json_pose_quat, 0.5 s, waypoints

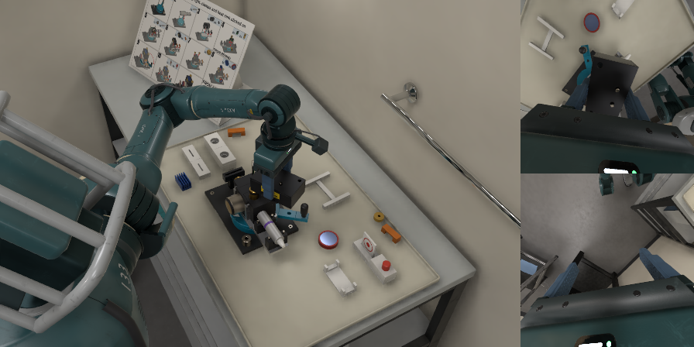R 371 -189 1168, 0 0 -100, 0 100 0, 110. L 278 449 1060, 1 0 -100, -36 -93 0, 58. Base. Camera 410 -349 1935, -14 68 -72, 98 21 0
{"right": {"position": [0.371, -0.189, 1.168], "rotation": [0.000, 0.000, -1.000, 0.000], "gripper": 0.110}, "left": {"position": [0.278, 0.449, 1.060], "rotation": [0.002, 0.984, -0.181, 0.003], "gripper": 0.058}, "base": [0.000, 0.000, 0.000]}

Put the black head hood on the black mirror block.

{"left": {"position": [0.217, 0.511, 1.049], "rotation": [0.000, 0.905, -0.425, 0.000], "gripper": 0.048}}
